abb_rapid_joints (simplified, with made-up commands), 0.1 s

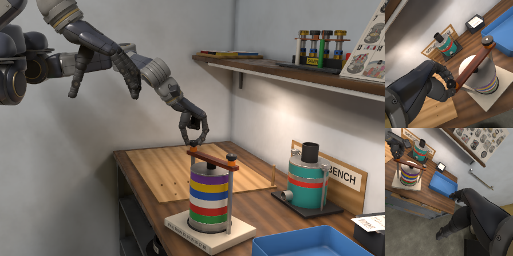R joints 103 97 -45 101 104 -95 7, 339 -431 474, 0 0 -100, 100 0 0, 96, tips 15 -12 123, 21 106 124, 4 106 125, -13 107 122, -28 104 102. L joints -5 97 -98 65 63 -80 84, 581 -81 271, 0 1 -100, -99 -17 0, 20, tips 15 -29 124, 24 -64 125, 7 -63 125, -10 -40 62, -21 -39 56. Torso joints 666. Base. Camera 379 -1206 589, 17 96 -24, 99 -17 2
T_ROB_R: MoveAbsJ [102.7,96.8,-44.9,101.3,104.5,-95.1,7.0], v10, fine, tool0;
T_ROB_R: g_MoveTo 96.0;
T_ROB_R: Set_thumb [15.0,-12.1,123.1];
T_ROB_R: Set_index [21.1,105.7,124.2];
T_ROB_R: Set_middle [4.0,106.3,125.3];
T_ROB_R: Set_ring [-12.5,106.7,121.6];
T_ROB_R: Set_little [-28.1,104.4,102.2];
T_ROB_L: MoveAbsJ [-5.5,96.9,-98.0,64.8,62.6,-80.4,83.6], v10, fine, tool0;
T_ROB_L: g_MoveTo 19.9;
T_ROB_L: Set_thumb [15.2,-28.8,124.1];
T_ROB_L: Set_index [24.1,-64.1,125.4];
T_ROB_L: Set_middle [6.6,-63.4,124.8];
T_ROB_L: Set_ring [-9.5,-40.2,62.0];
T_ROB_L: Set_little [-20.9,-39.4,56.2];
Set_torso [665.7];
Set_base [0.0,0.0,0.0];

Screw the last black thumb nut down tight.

T_ROB_R: MoveAbsJ [102.6,96.9,-44.9,101.2,104.5,-95.1,7.0], v10, fine, tool0;
T_ROB_R: Set_thumb [14.9,-12.0,123.1];
T_ROB_L: MoveAbsJ [3.0,96.1,-95.5,70.9,66.1,-66.3,60.7], v400, fine, tool0;
T_ROB_L: g_MoveTo 5.3;
T_ROB_L: Set_thumb [19.2,-62.7,109.3];
T_ROB_L: Set_index [21.2,-45.8,118.6];
T_ROB_L: Set_middle [5.8,-48.9,118.3];
T_ROB_L: Set_ring [-9.5,-40.2,59.1];
T_ROB_L: Set_little [-20.7,-40.4,54.8];
Set_torso [664.8];
Set_base [0.2,0.0,0.0];
